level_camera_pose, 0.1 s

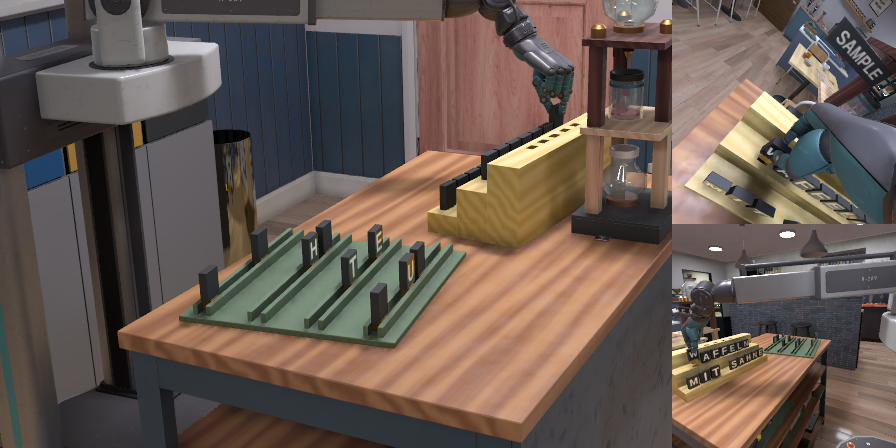R 388 508 2071, 1 100 0, 80 -1 -59, 0, tips 17 42 121, 16 65 122, 7 33 70, -8 28 64, -17 31 57. Camera 664, -2 33 94, 100 5 0
R597627768501600500580499441000t500500500i500500500m500500500r500500500l500500500

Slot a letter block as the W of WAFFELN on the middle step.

R597628768501600500580499441000t502513494i502487497m500500499r500500499l501500501
